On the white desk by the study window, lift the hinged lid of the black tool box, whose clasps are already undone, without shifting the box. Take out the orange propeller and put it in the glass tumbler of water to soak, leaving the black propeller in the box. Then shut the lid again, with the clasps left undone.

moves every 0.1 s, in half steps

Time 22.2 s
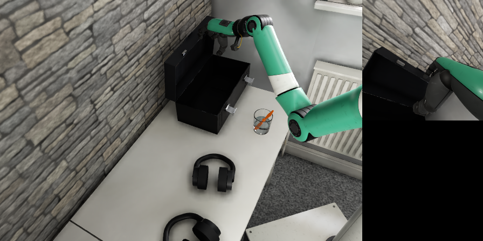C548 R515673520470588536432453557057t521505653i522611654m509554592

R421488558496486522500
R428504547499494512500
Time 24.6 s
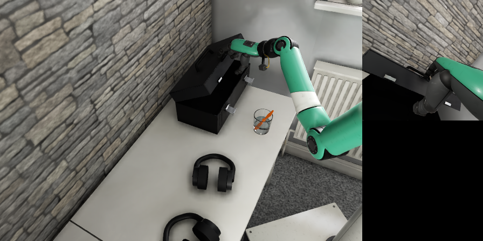C548 R539696508462588530432452555056t521505653i521608655m509555593

R551578472495500495500
R541574477i501498500
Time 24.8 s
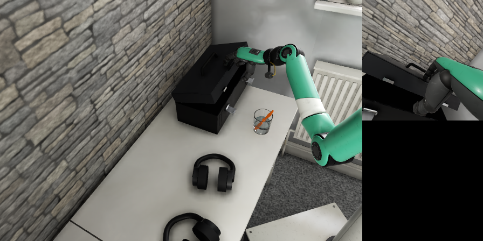C548 R545704505464588529431453555055t521505653i521607655m509555593

R529562485497500495500i501499500
R517544490i501500500
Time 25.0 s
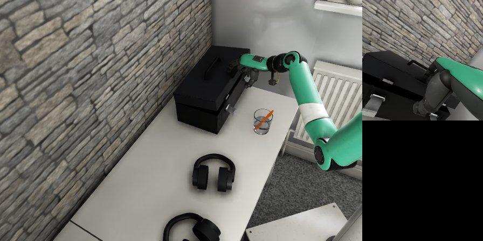C548 R548711504465589529431455556055t521505653i521607655m509555593

R510526494i500501500
R505516495i500501500
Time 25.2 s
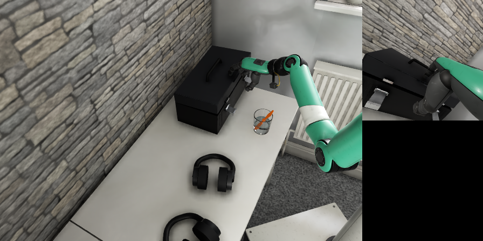C548 R549714503465589528430455556056t521505653i522608655m509555593

R502510499498498500500i500501500
R502508500i500501500
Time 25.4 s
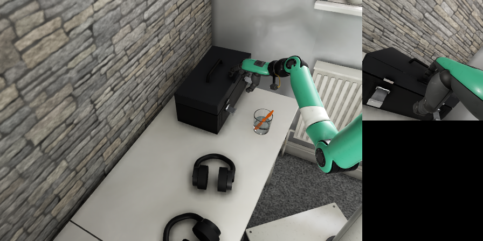C548 R550715503465589528430455556056t521505653i521609655m509555593

R500506498
R500506498i500501500
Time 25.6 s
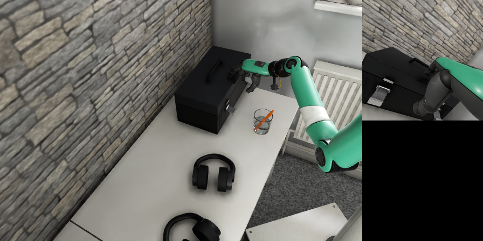C548 R550716502465589528430455555056t521505653i521609655m509555593

R500506500i500501500
R500506500499500498500
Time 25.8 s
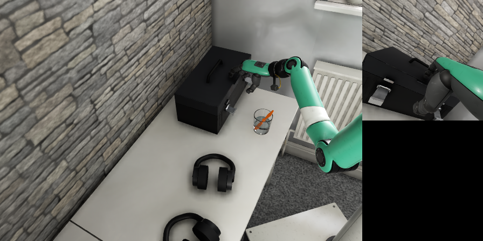C548 R550716502465589528430455555057t521505653i521610655m509555593

R500506498
R500506500
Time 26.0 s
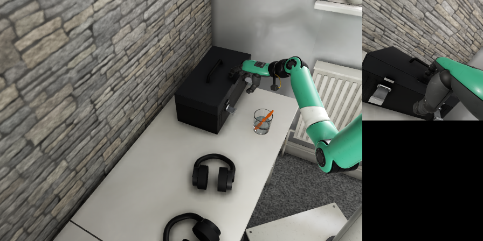C548 R550716502465590527430456556057t521505653i521611655m509555593

Ri501500500
hold
hold
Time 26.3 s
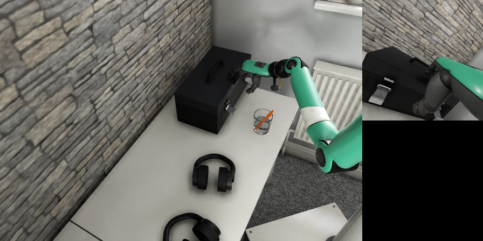C548 R550716502465590528430456556057t521505653i522611654m509555593

R505482497
R512456493
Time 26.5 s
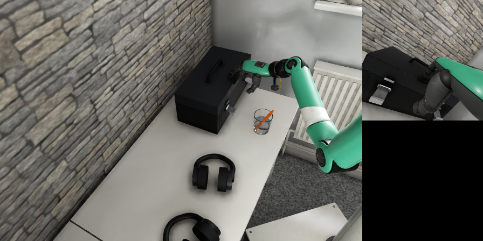C548 R551715502465590527430456556057t521505653i522611654m509555593

R526434486
R541424477i499499500
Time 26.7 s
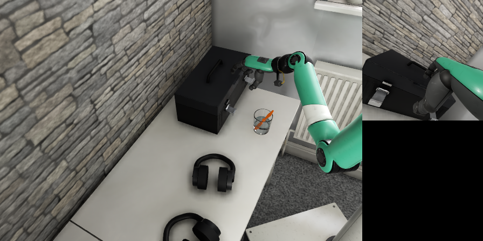C548 R553708501466590527430456556057t521505653i522611655m509555593

R553424472
R555432471
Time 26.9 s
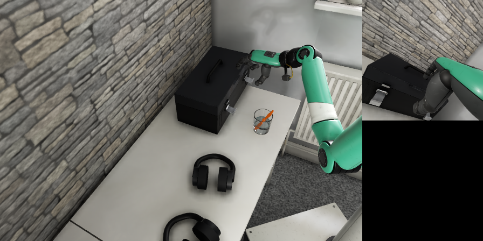C548 R559700497466590527430456556057t521505653i521611655m509555593

R541452477
R526470486
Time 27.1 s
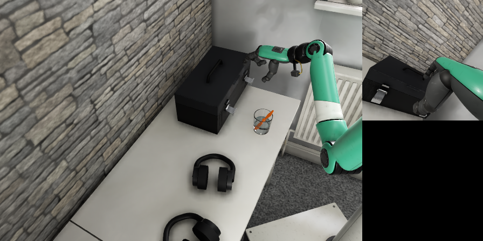C548 R564694495466590528430456556057t521505653i521610655m509555593

R512486495
R504494499
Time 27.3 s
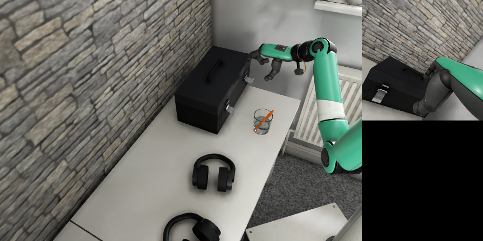C548 R565692494466590527430456556057t521505653i521610655m509555593

hold
hold
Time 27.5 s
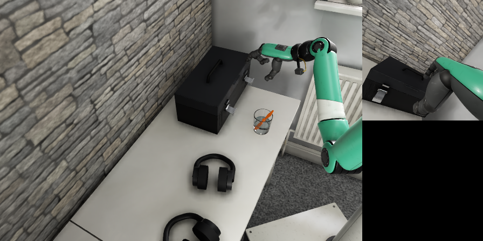C548 R566692494466590527429456556057t521505653i521610655m509555593

hold
hold
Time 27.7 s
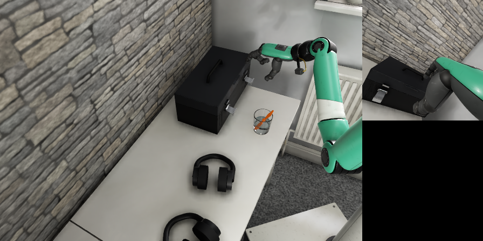C548 R566692494466590527429456556057t521505653i521610655m509555593

hold
hold
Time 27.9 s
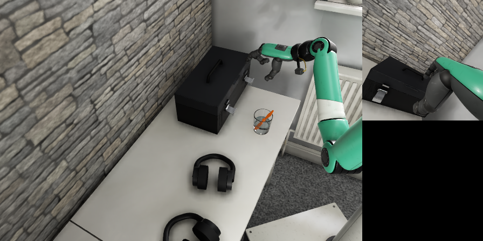C548 R566692494466590527429456556057t521505653i521610655m509555593

hold
hold
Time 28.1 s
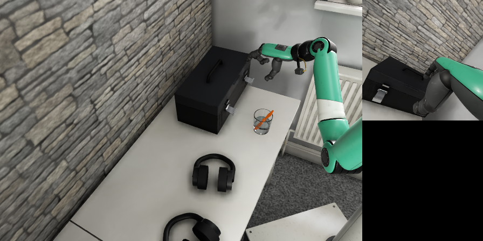C548 R566692494466590527429456556057t521505653i521610655m509555593

done
